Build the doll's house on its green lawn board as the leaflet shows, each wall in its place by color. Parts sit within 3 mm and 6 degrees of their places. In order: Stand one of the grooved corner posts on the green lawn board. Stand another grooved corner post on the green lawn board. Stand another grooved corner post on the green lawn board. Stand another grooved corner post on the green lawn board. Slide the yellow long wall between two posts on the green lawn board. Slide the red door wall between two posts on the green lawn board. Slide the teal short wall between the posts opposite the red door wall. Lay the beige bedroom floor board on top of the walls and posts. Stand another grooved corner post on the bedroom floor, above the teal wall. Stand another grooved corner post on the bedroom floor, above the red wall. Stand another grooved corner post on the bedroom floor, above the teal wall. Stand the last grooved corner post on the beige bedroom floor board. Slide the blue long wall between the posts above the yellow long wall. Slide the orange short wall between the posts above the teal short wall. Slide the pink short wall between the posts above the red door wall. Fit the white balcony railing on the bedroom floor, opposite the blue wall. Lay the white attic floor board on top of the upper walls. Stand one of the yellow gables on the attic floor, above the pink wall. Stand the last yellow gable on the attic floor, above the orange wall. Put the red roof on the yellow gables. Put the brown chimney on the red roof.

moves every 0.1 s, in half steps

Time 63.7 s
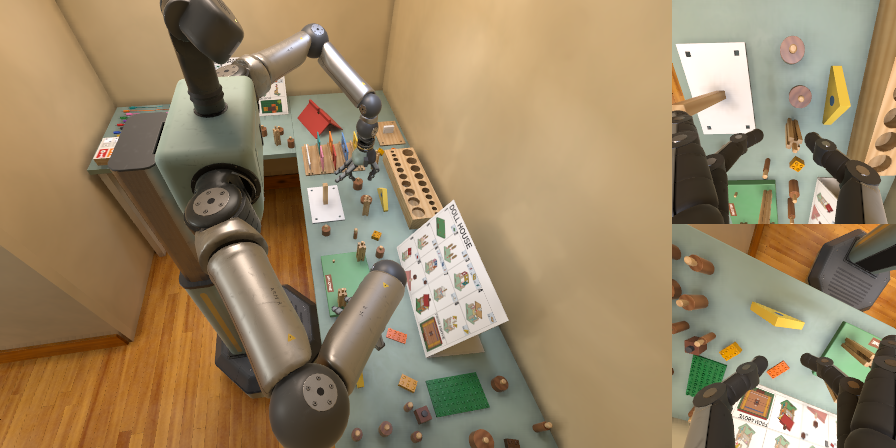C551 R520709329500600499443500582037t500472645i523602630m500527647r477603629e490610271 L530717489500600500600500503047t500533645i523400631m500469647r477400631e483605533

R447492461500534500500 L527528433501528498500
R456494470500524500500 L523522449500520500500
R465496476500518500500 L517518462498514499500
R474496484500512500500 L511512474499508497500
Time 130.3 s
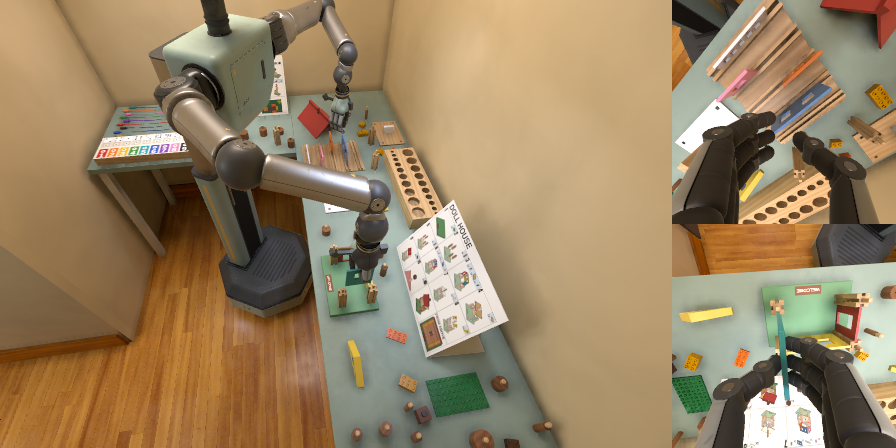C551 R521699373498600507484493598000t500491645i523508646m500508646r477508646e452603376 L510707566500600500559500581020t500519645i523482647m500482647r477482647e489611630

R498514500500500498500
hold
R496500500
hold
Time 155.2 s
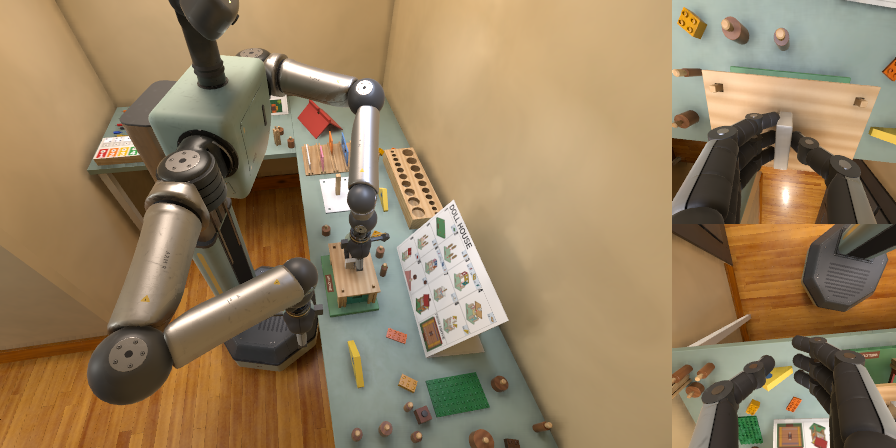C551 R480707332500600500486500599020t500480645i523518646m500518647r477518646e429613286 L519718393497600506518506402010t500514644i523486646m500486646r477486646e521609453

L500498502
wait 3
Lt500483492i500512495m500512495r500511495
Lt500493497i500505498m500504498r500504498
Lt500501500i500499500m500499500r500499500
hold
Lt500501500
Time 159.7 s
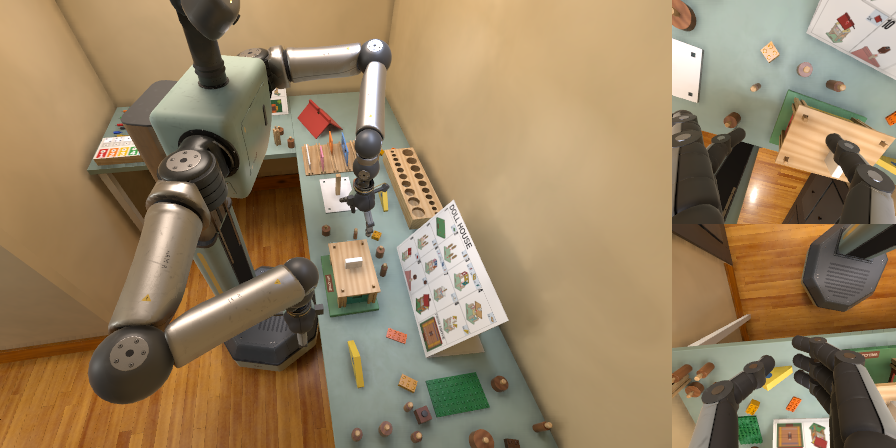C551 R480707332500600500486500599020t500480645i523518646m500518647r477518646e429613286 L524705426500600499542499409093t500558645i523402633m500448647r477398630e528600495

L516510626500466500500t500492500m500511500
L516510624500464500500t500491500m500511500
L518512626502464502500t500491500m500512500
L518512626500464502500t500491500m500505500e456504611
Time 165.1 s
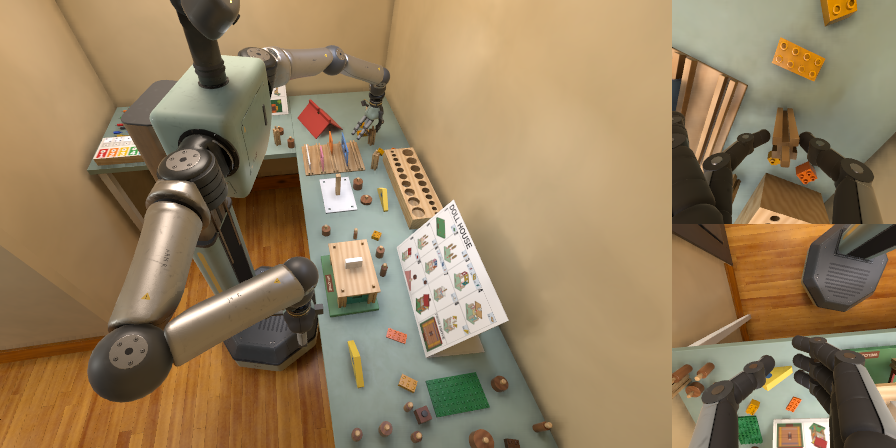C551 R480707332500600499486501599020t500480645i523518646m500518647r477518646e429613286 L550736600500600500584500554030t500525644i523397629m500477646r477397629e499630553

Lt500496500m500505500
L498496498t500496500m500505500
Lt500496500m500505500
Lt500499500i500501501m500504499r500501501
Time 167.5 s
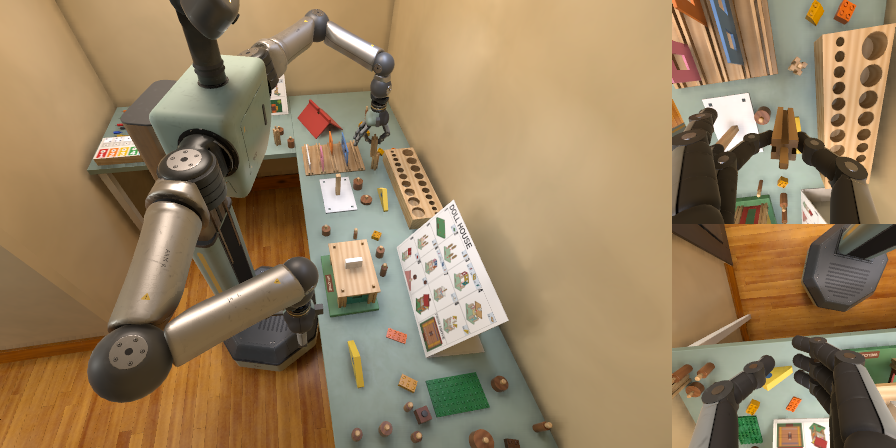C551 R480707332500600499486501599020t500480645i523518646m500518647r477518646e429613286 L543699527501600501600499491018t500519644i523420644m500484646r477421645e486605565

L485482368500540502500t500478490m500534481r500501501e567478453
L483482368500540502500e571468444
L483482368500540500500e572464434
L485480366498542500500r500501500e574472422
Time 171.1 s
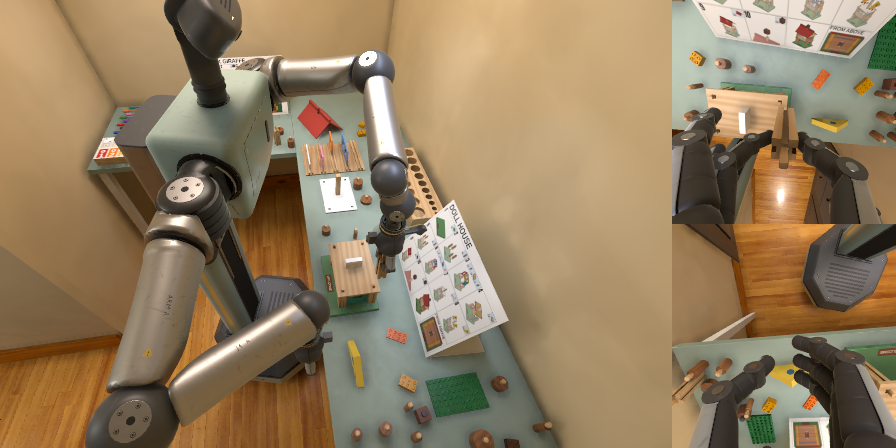C551 R486708316500600501485500599020t500480645i523518646m500518647r477518646e435613271 L535682371500600501517501401019t500520644i523423645m500483646r477423646e521585443

hold
hold
hold
hold
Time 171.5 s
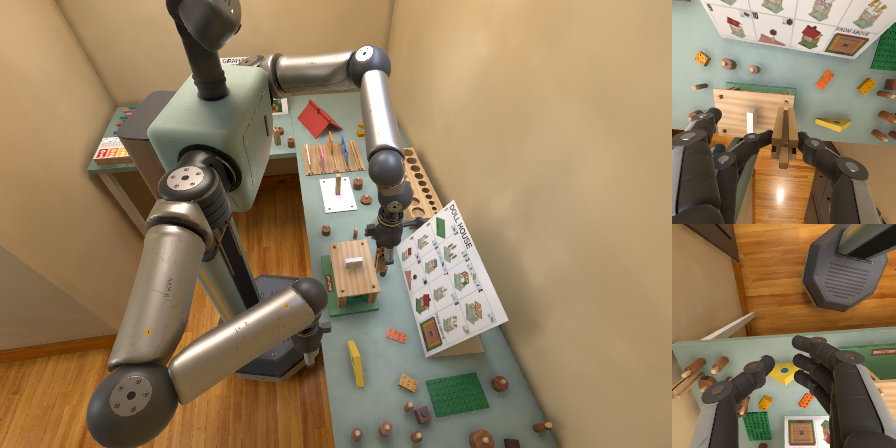C551 R485707320501600499484501599020t500480645i523518646m500518647r477518646e435613272 L534681375500600500517501401019t500520644i523423645m500483646r477423646e520586443

hold
hold
hold
L497500508
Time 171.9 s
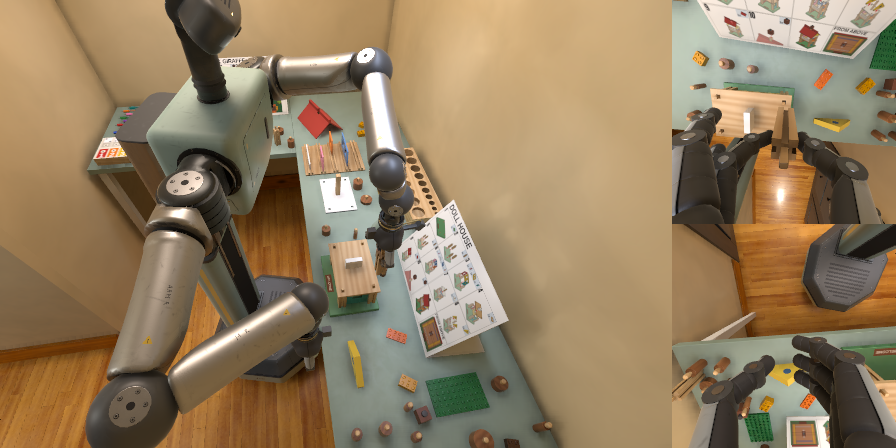C551 R485707319500600500485500599020t500480645i523518646m500518647r477518646e435613272 L535681374500600501517501401019t500520644i523423645m500483646r477423646e521585443

L495520503
R498500498 L495540503
L497544504
L497536506
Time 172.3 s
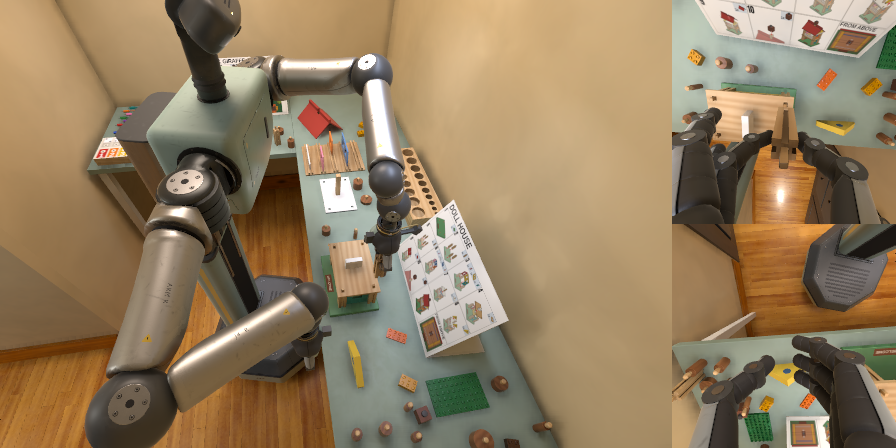C551 R485708319500600500485500599020t500480645i523518646m500518647r477518646e435613272 L534688374500600501517501401019t500520644i523423645m500483646r477423646e522590442

L495524507
L497514506
L497506504
hold
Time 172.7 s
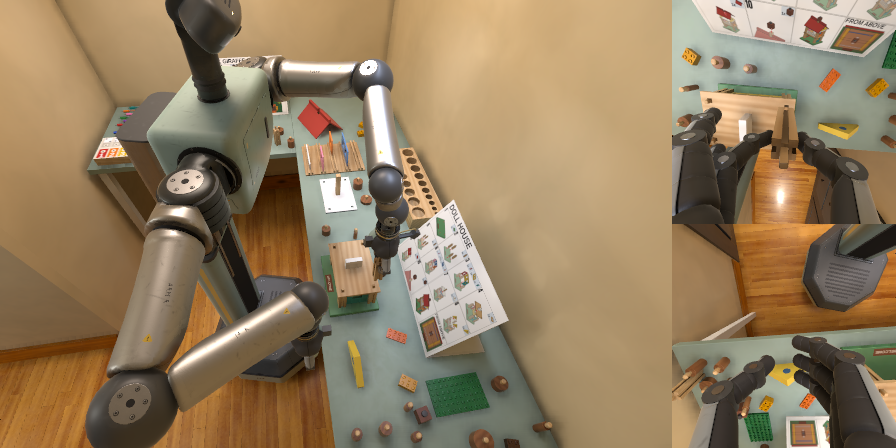C551 R485707319500600500485500599020t500480645i523518646m500518647r477518646e435613272 L534692375500600501517501401019t500520644i523423645m500483646r477423646e522592442

hold
hold
hold
hold
L497498506
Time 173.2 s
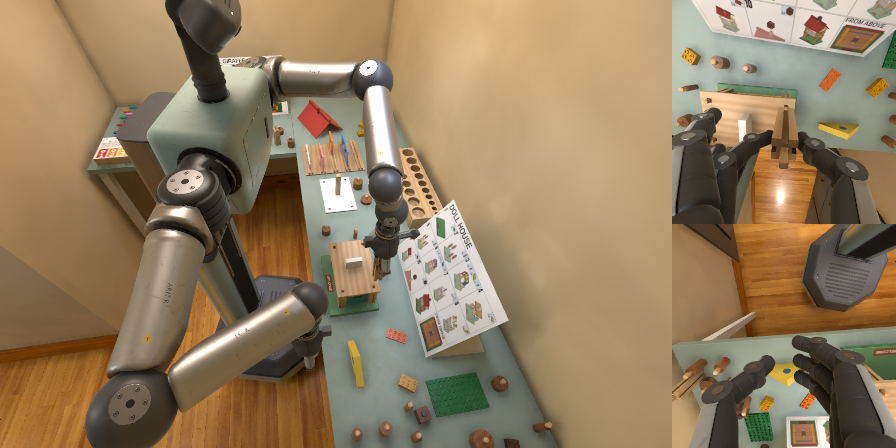C551 R485708319500600500485500599020t500480645i523518646m500518647r477518646e435613272 L534692375500600501517501401019t500520644i523423645m500483646r477423646e522592442

hold
hold
L499498504
hold
hold
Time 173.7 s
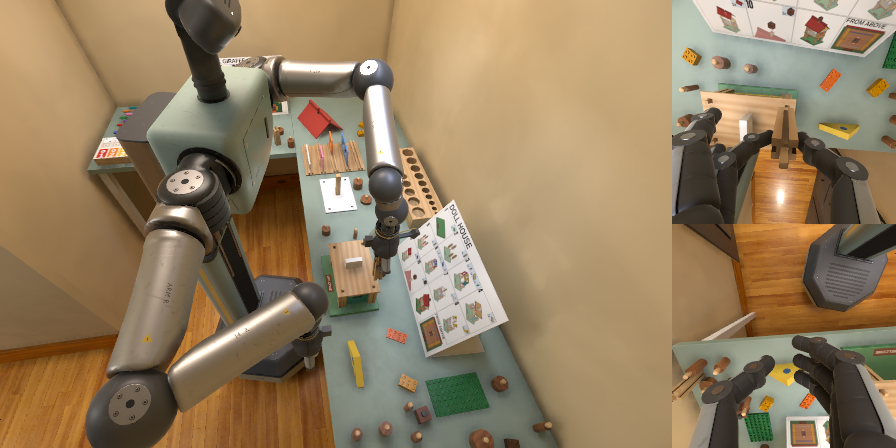C551 R485708319500600500485500599020t500480645i523518646m500518647r477518646e435613272 L534692376500600501517501401019t500520644i523423645m500483646r477423646e522592443

L494510497502500502500
L493524493501500504500
L495532495501500504500
L498530500502502502500
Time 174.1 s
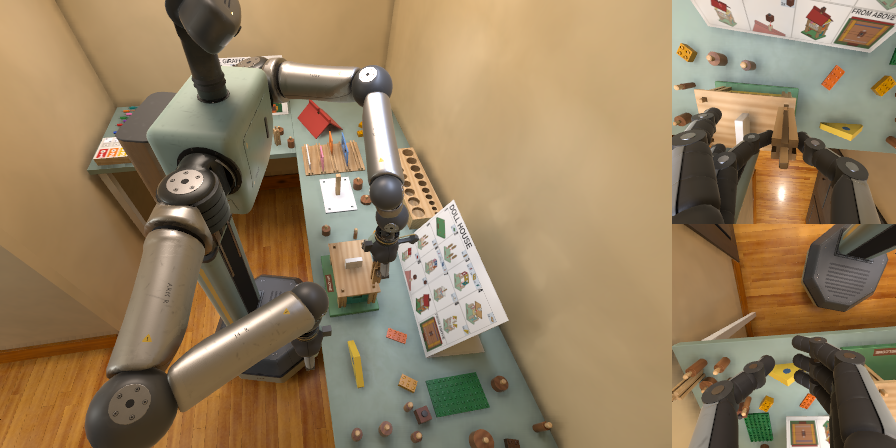C551 R485707319500600500485500599020t500480645i523518646m500518647r477518646e435613272 L533696374498600502517502402019t500520644i523423645m500483646r477423646e522595440

L498524502
L498516502500500500500
L497510504
L497506504
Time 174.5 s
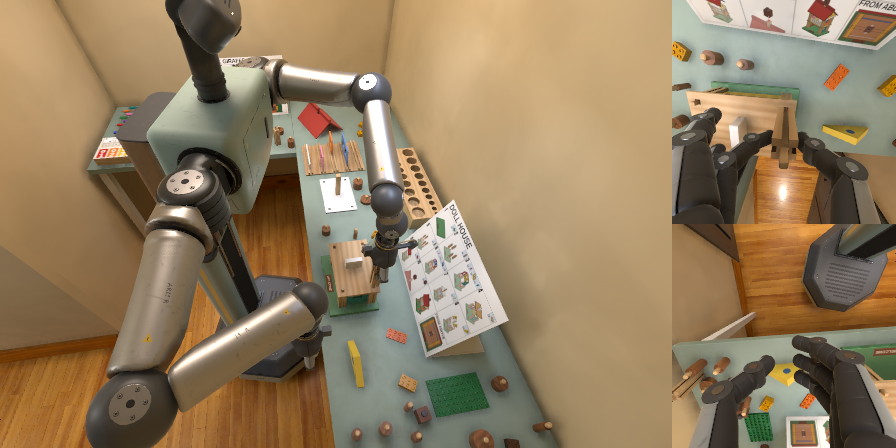C551 R485707319500600500485500599020t500480645i523518646m500518647r477518646e435613272 L533702374497600503517503401019t500520644i523423645m500483646r477423646e522598439

hold
L498500502
hold
hold
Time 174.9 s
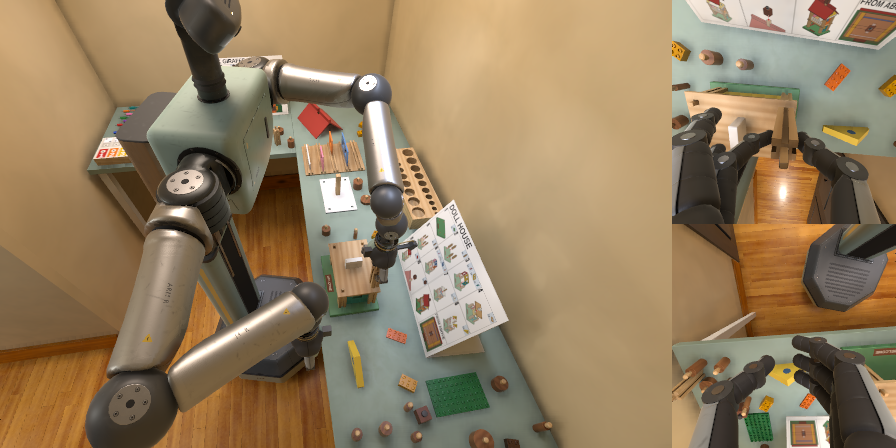C551 R485708319500600500485500599020t500480645i523518646m500518647r477518646e435613272 L533702374497600503517503401019t500520644i523423645m500483646r477423646e522599439

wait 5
L497500504
L497504504498500500500
L497508504
L500510502
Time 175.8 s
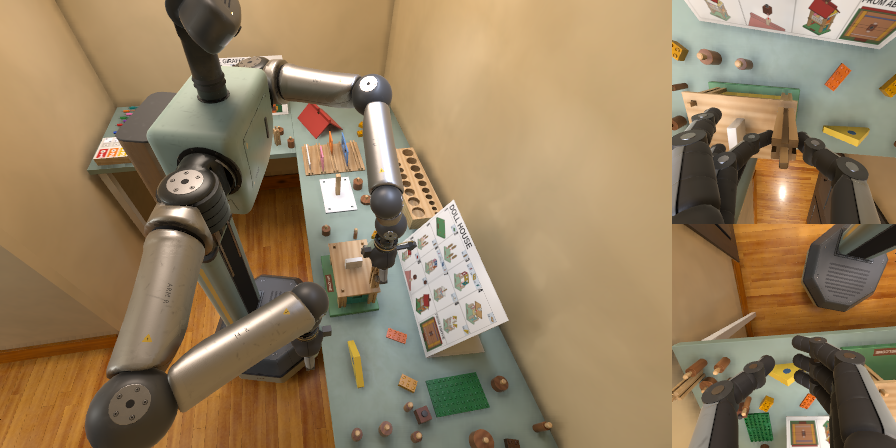C551 R485707319500600500485500599020t500480645i523518646m500518647r477518646e435613272 L533704374497600502517502401019t500520644i523423645m500483646r477423646e522599439

L500510502
L498510502
L498510502
L497510504
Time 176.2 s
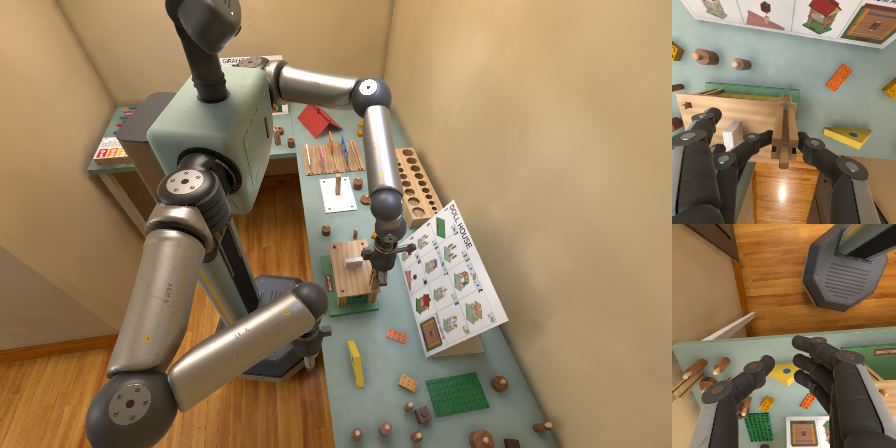C551 R485708319500600500485500599020t500480645i523518646m500518647r477518646e435613272 L533706374497600502517502401019t500520644i523423645m500483646r477423646e522601439

L497508504
L497508504
L498498502t500486495i500499500m500522491
L498496502m500521491
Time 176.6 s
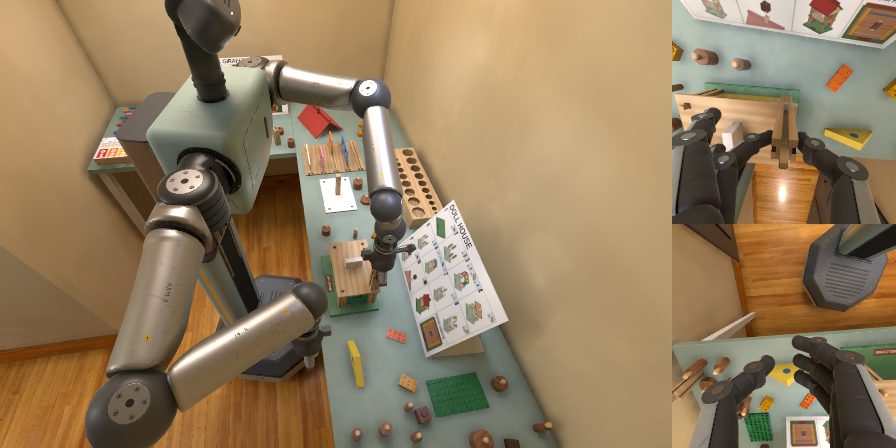C551 R485708319500600500485500599020t500480645i523518646m500518647r477518646e435613272 L533707374497600502517502401019t500520644i523422645m500483646r477423646e522602438

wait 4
Lt500493498m500511496
Lt500499500m500501500
Lt500501500m500499500
hold
Lt500501500m500500499
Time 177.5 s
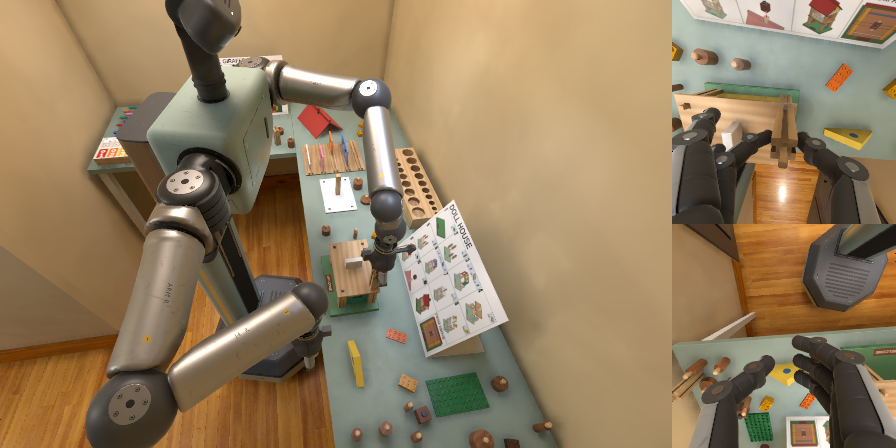C551 R485708319500600500485500599020t500480645i523518646m500518647r477518646e435613272 L533707374497600502517502401023t500522644i523422645m500481646r477423646e522602438

Lt500501500
Lt500505500i500498499m500495500r500498499
Lt500508500i500487493m500492500r500487493
Li500482489r500484491
Lt500503500i500483489m500496500r500484490
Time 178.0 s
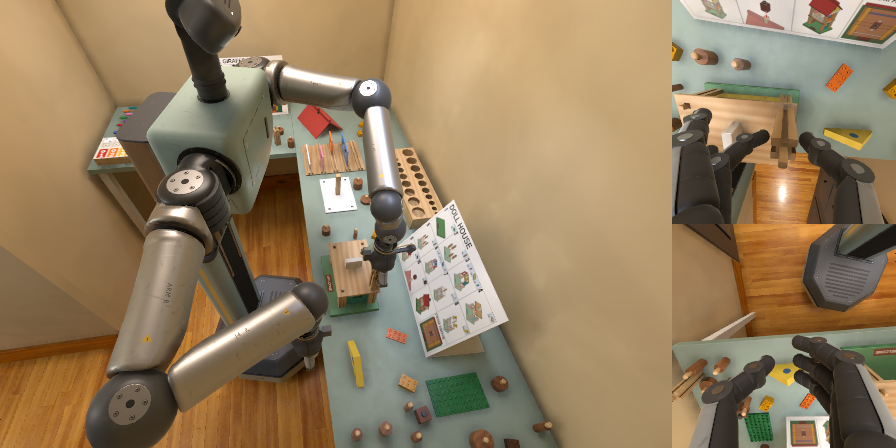C551 R485708319500600500485500599020t500480645i523518646m500518647r477518646e435613272 L533707374497600502517502401033t500527644i523415642m500476646r477416642e522602439

L498482502i500488491r500487491
L498452502i500492494r500490492
L498426512500498500500i500495496
L499408528r500498498
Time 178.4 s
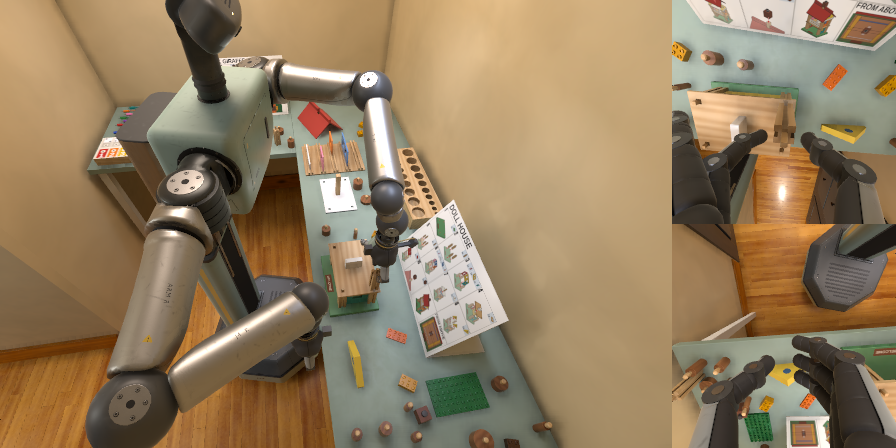C551 R485708319500600500485500599020t500480645i523518646m500518647r477518646e435613272 L534698375497600502517502402038t500529644i523398630m500473646r477401632e522596441

L502422559500494500500i500499499r500496496
L508462597500490500500r500496496
L511498619500486500500
L512514626500484500500
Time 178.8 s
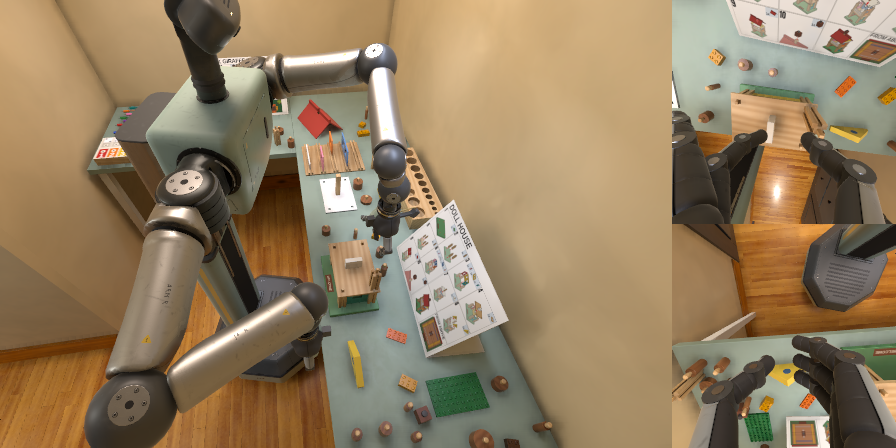C551 R485708319500600500485500599020t500480645i523518646m500518647r477518646e435613272 L535688393497600501524502403038t500529644i523399631m500473646r477401633e527589460

L510520625500484500500i500498498
L510522623500484500500
L510522623502484500500r500496496e497506605
L511520621502482500500e489504602
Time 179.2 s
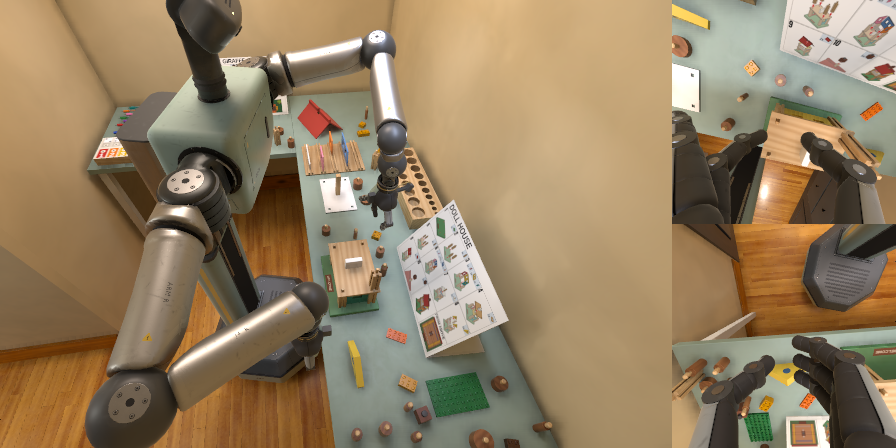C551 R485708319500600500485500599020t500480645i523518646m500518647r477518646e435613272 L538693420497600501536502407038t500529644i523399631m500473646r477402633e528591485

L512520624500480500500e483508607
L512520626500480500500
L510522625500480498500r500496496
L511522621500480498500
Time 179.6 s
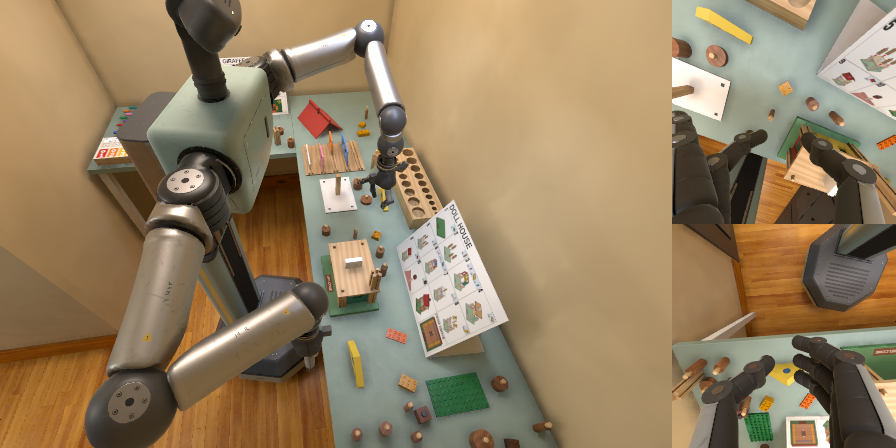C551 R485707319500600500485500599020t500480645i523518646m500518647r477518646e435613272 L540697443498600501548502412038t500529644i523399631m500473646r477402633e523593509

L512522624500480498500
L512520624500480500500
L511520621500480500500r500496496e446510580
L513520622500480498500
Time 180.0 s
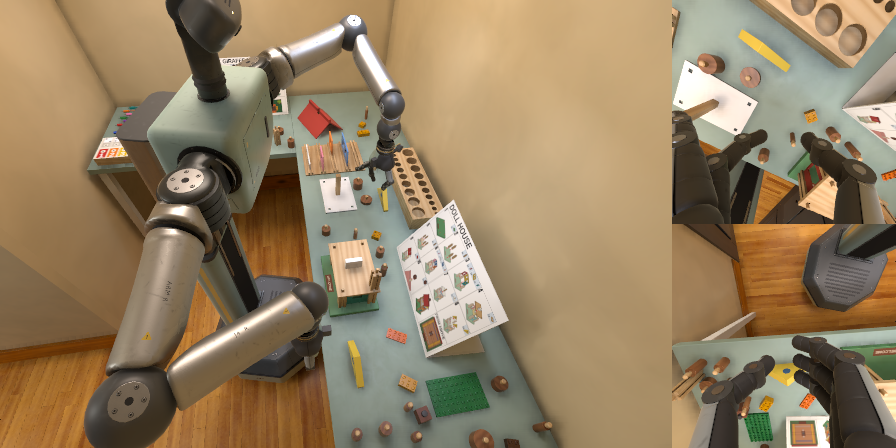C551 R485707319500600500485500599020t500480645i523518646m500518647r477518646e435613272 L543703473498600500562501422038t500529644i523399631m500473646r477402633e512597529

L512520624500480498500
L511522619500482498500
L511522619500482498500r500496496e442532555
L513520622500482500500
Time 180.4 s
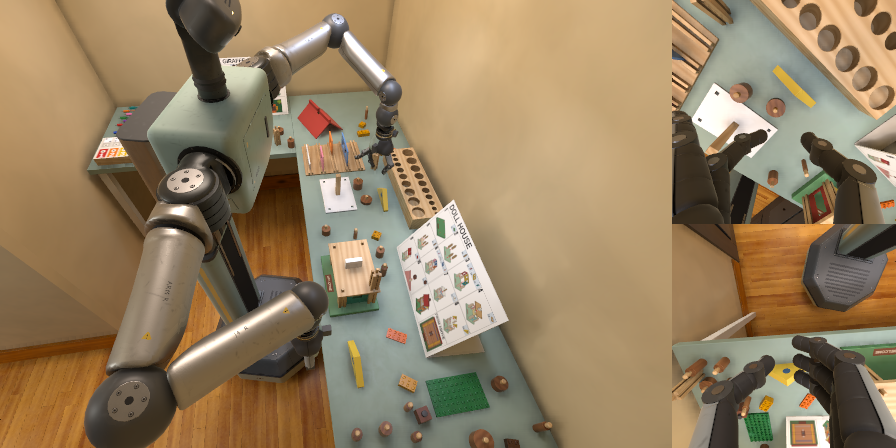C551 R485707319500600500485500599020t500480645i523518646m500518647r477518646e435613272 L546708500499600499573500431038t500529644i523399631m500473646r477402634e498602544

L512520624500482500500
L513520620500484498500
L510522613502484498500r500496496
L511520607502486498500
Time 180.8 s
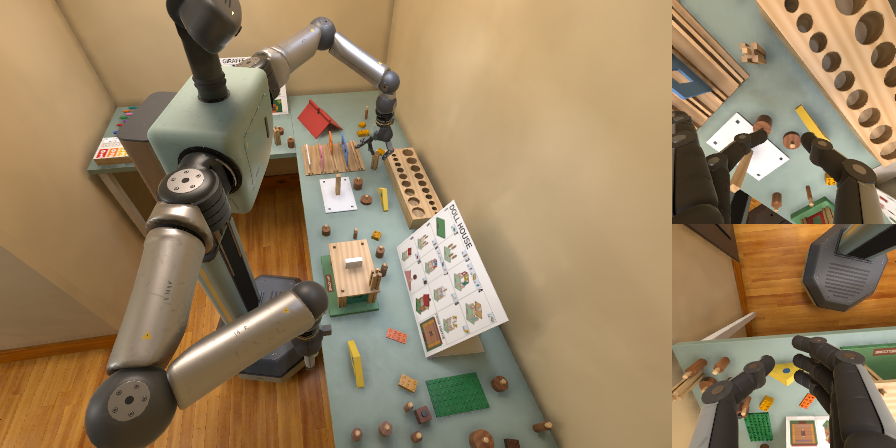C551 R485707319500600500485501599020t500480645i523518646m500518647r477518646e435613272 L549713526499600499581500441038t500529644i523399631m500473646r477403634e489607551

L511518595500488498500
L507518580500490500500
L505520566500492500500r500496497
L504522549500494498500
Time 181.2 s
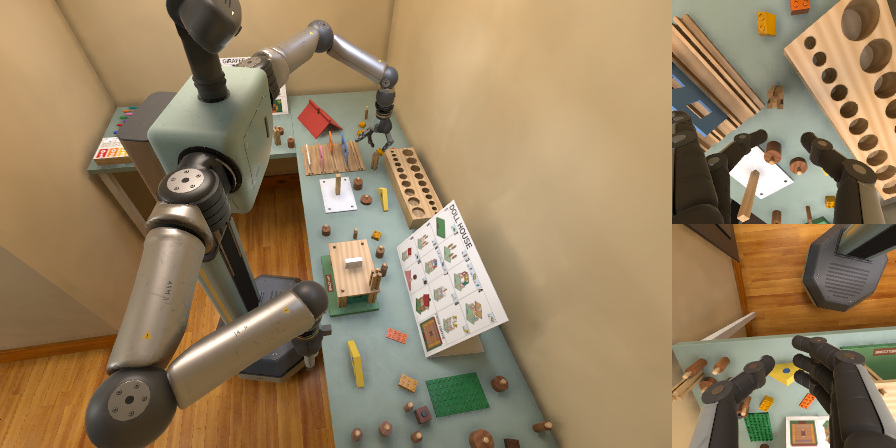C551 R485707319500600499485501599020t500480645i523518646m500518647r477518646e435613272 L551718545500600499585500448038t500529644i523399631m500473646r477403634e487609552

L501522533
L501520518r500496496
L499512506
L500504500r500496497
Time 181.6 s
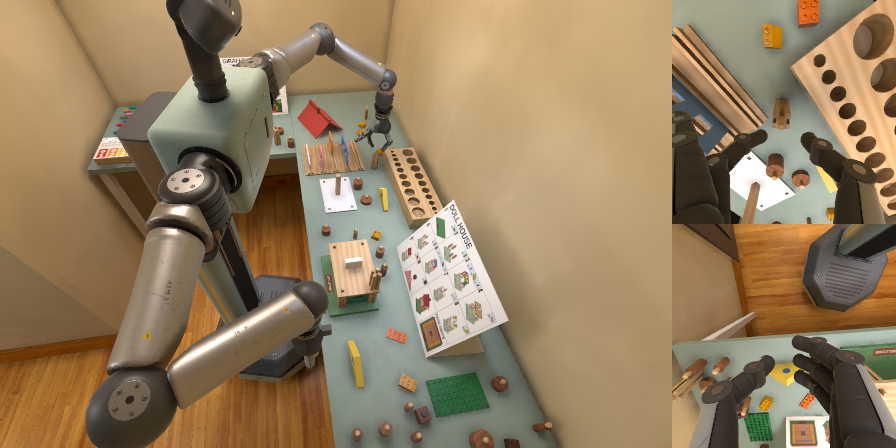C551 R485707319500600499485501599020t500480645i523518646m500518647r477518646e435613272 L551722550500600499586499449038t500529644i523399631m500473646r477401632e488611551

Lr500498498
Lr500497497
hold
hold
hold
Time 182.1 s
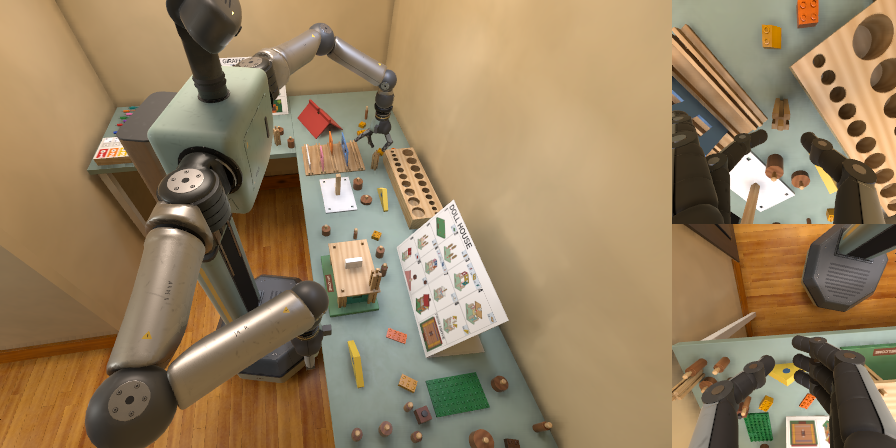C551 R485707319500600499485501599020t500480645i523518646m500518647r477518646e435613272 L551722550500600499586499449038t500529644i523399631m500473646r477398629e488611551

L496498497
hold
L498498498
hold
hold
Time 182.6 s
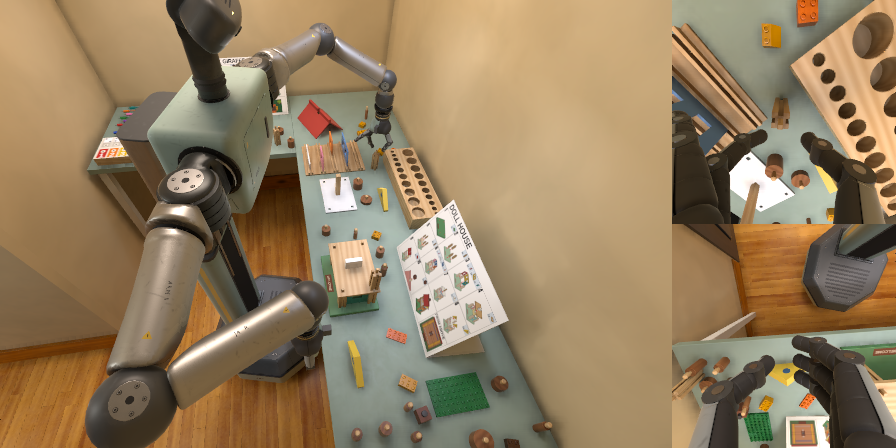C551 R485707319500600499485501599020t500480645i523518646m500518647r477518646e435613272 L551722550500600499586499449038t500529644i523399631m500473646r477397629e488611551

L497522504e507518495
L497546508502500500500e514528490
L495554507e518530489
L500546502e514524488
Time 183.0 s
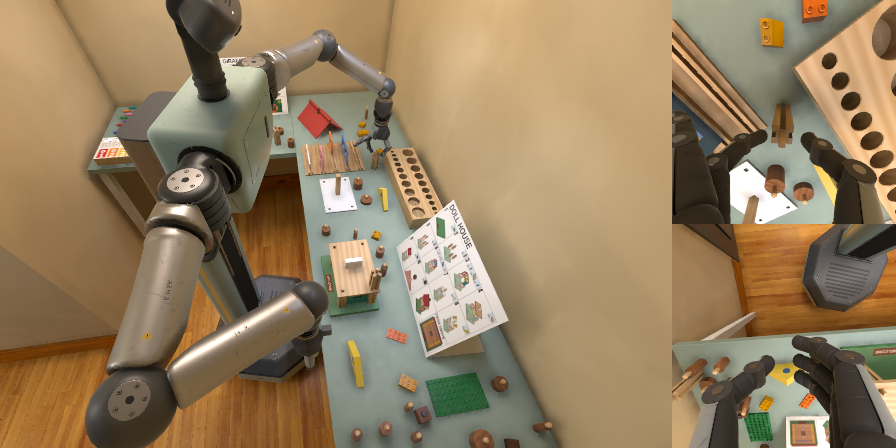C551 R485707319500600500485501599020t500480645i523518646m500518647r477518646e435613272 L551730551500600500586500449038t500529644i523399631m500473646r477397629e490616550

L498536500e512518490
L496520497e511510494
L496506499
L498500500
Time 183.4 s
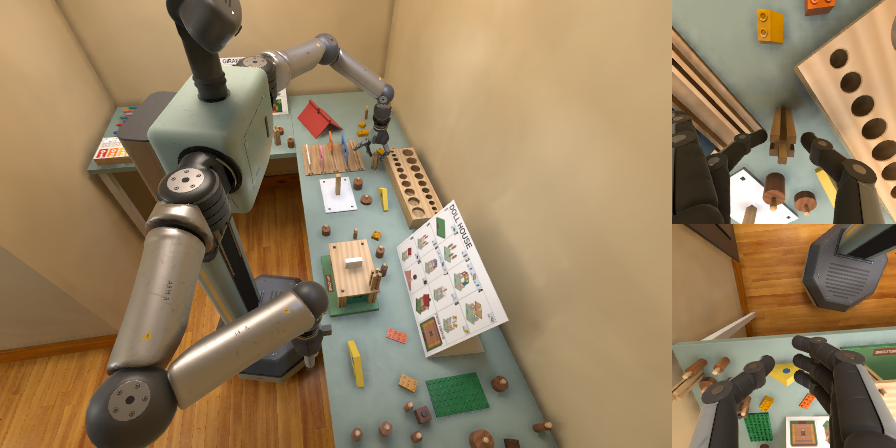C551 R485707319500600499485501599020t500480645i523518646m500518647r477518646e435613272 L551736551500600500586500449038t500529644i523399631m500473646r477397629e492618549

hold
hold
L498498502i500498498m500501500
L497498504t500496500m500504500
hold
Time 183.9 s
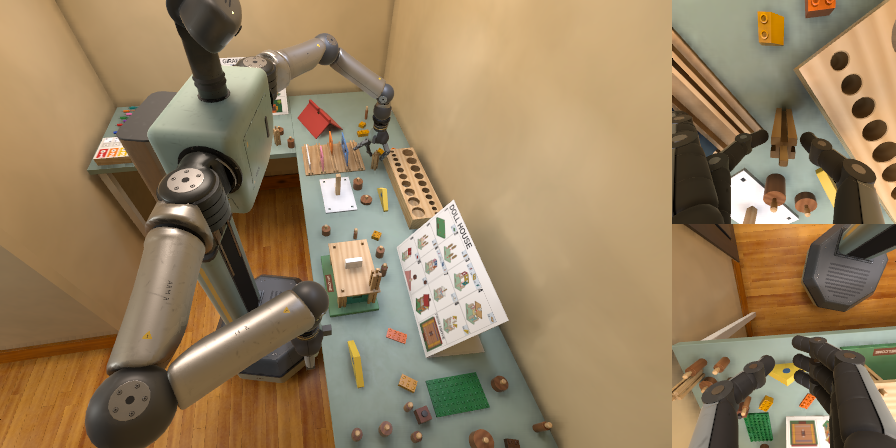C551 R485707319500600499485501599020t500480645i523518646m500518647r477518646e435613272 L551736552500600500586500449034t500527644i523400631m500475646r477397629e492618549

Lt500496500m500504500
Lt500496500m500504500
Lt500496501m500504501
Lt500496501m500504501
Lt500496500m500504500
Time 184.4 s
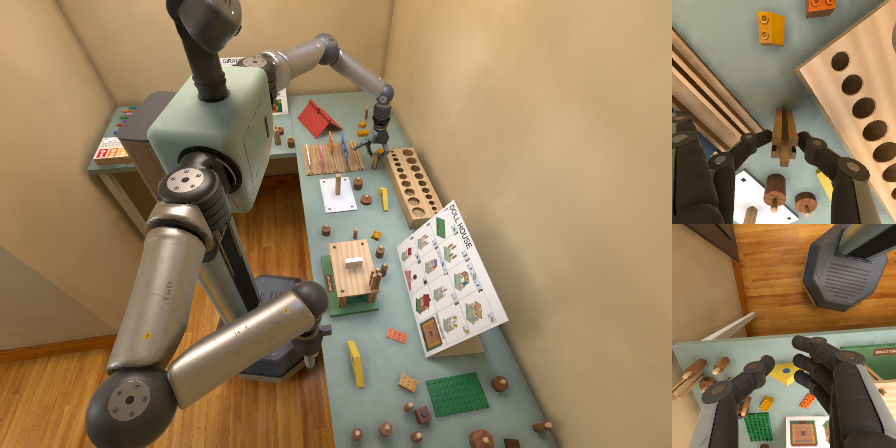C551 R485707319500600499485501599020t500480645i523518646m500518647r477518646e435613272 L551736552500600500586500449024t500522645i523400631m500480647r477397629e492618549

Lt500495500m500506500
Lt500496499i500498498m500507498r500501501
Lt500490496i500501501m500517493r500505504
L498494500t500486494i500504503m500523489r500506505
L498468498t500485494i500507505r500506505
L496442487500502500500t500485494i500507505m500523490r500506505
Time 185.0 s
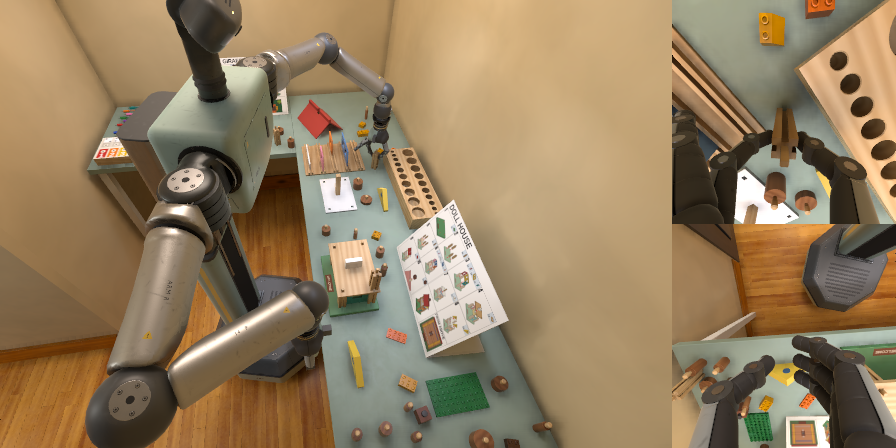C551 R485707319500600499485501599020t500480645i523518646m500518647r477518646e435613272 L551733551500600500586500449019t500520645i523404635m500483646r477403633e491617550

L489436456500508500500t500487495i500507505m500519492r500506505
L481448420500512500500i500507504r500507505
L478460397500516500500t500485494i500507504m500523490r500507504
L478468389500518500500t500487495i500507504m500520492r500506504
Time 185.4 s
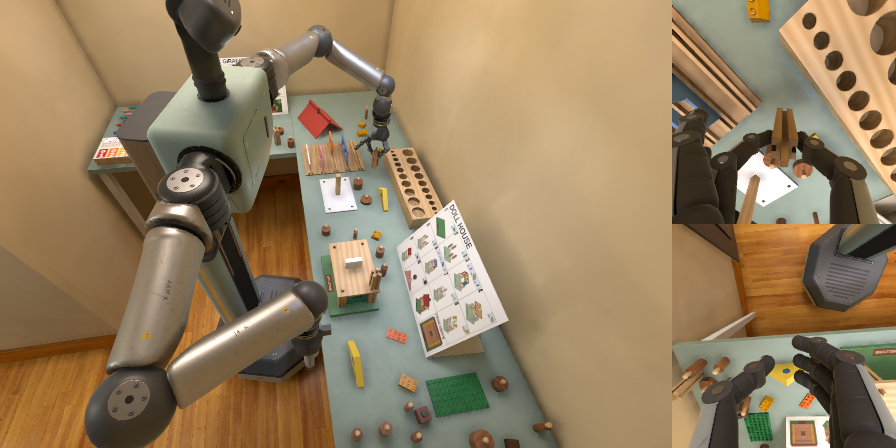C551 R485707319500600499485501599020t500480645i523518646m500518647r477518646e435613272 L548722536500600500581500442019t500519645i523413641m500483646r477411639e486613552

L478470387500520502500t500489496i500507504m500518493r500507504e522486489
L478470389500520502500i500506503r500506503e529484482
L476470387500522500500r500504502e534486477
L476472389500522500500i500503501r500503501
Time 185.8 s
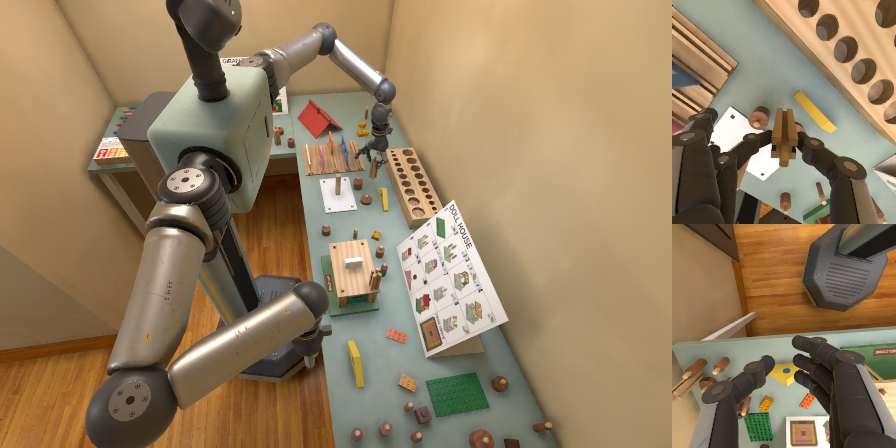C551 R485707319500600500485501599020t500480645i523518646m500518647r477518646e435613272 L544716512500600501571500430019t500520645i523420644m500483646r477418643e491610549

L476472389500524502500r500503501
L476472389500524502500r500503501
L476472389500524500500r500503501
L478472389500524500500e560486445
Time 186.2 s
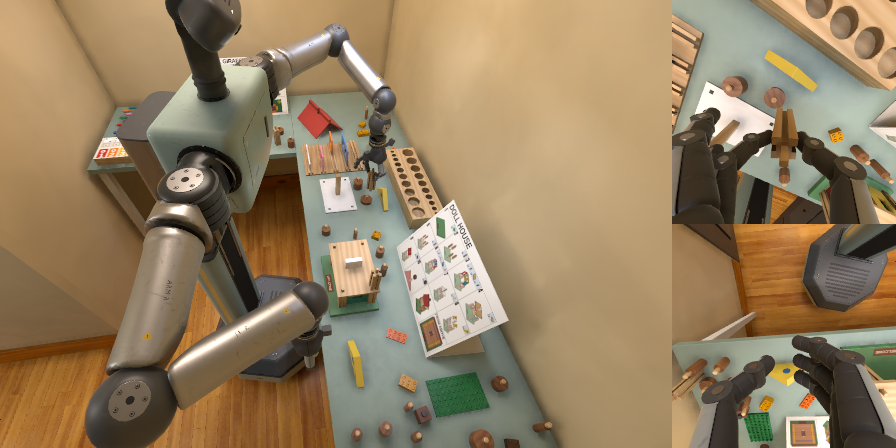C551 R485707319500600499485501599020t500480645i523518646m500518647r477518646e435613272 L539710487500600501558501418019t500520645i523422645m500483646r477421645e502608541

L475472391500524502500e564480433
L477470391500522502500
L478470389500522500500e563474415
L475472391500522500500e558462406
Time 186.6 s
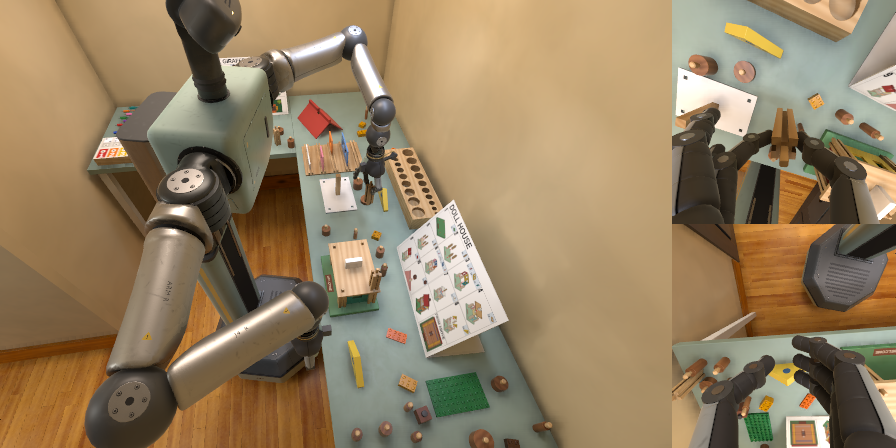C551 R485707319500600500485501599020t500480645i523518646m500518647r477518646e435613272 L535704462500600501542501409019t500520645i523422645m500483646r477423645e516603525

L477472393500522500500e551464401
L477472391500522500500e544462394
L479472395500520502500e536460394
L479474403500516502500e526470403
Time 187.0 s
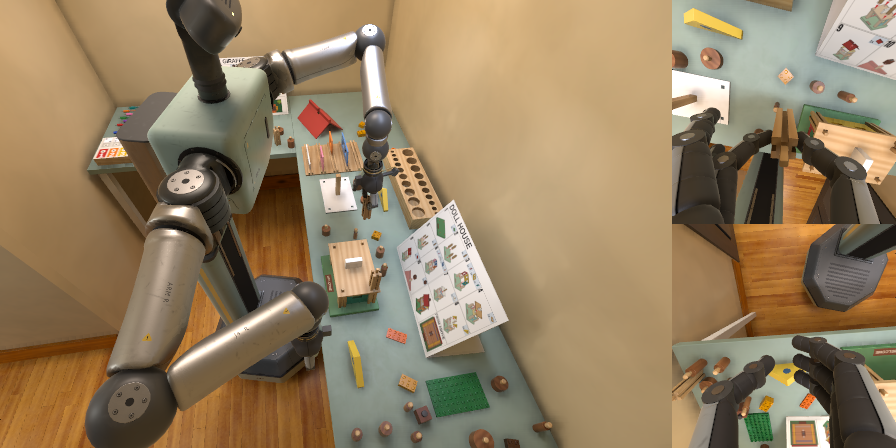C551 R485707319500600500485500599020t500480645i523518646m500518647r477518646e435613272 L530698438500600502527502404019t500520645i523422645m500483646r477423645e526594502

L482478414498514500500
L483482428498512500500
L487484443498508500500
L489488458500506500500
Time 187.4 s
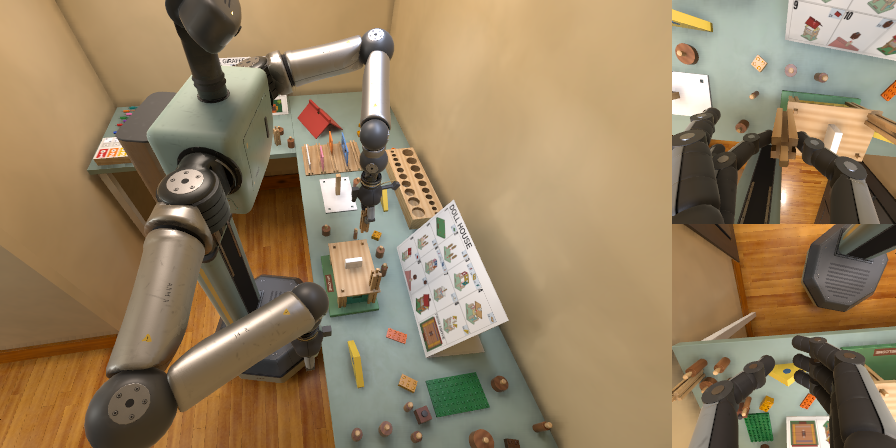C551 R485708319500600500485500599020t500480645i523518646m500518647r477518646e435613272 L528694422500600501519501402019t500520645i523422645m500483646r477423645e528592487

L491490468500504500500
L495492479
L497496491498502500500
hold
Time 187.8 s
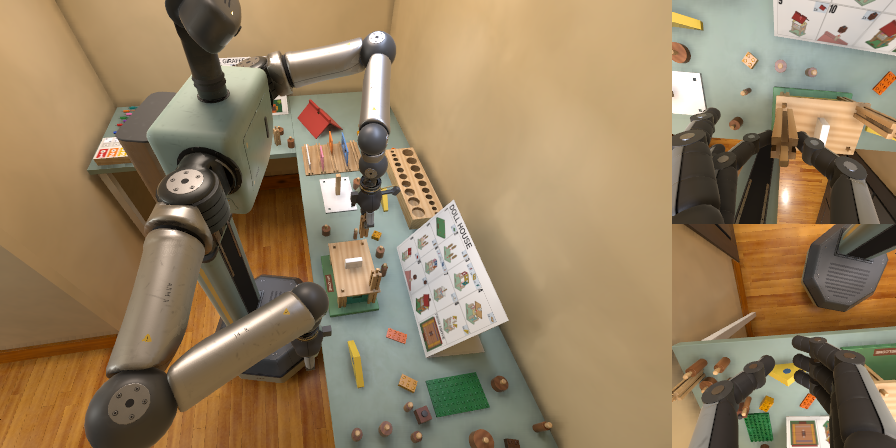C551 R485708319500600500485500599020t500480645i523518646m500518647r477518646e435613272 L527693415500600501516501401019t500520645i523422645m500483646r477423645e529591482

hold
hold
hold
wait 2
L499500504
